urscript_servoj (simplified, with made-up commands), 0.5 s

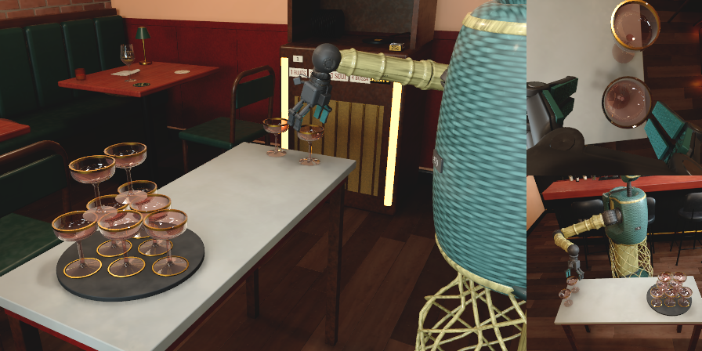R joints 122 116 65 126 65 90 55, 433 -691 143, 24 -23 -94, -70 -71 0, 112. Torso joints 603. Base. Camera 464 916 621, 7 -92 -38, -100 -6 -2
servoj([2.1310, 2.0258, 1.1337, 2.2062, 1.1404, 1.5786, 0.9654])
rq_move(1)
set_torso([0.603])
set_base([0.000, 0.000, 0.0000])

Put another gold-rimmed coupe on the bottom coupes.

servoj([2.1181, 2.0697, 1.1412, 2.1873, 1.1219, 1.5595, 0.9072])
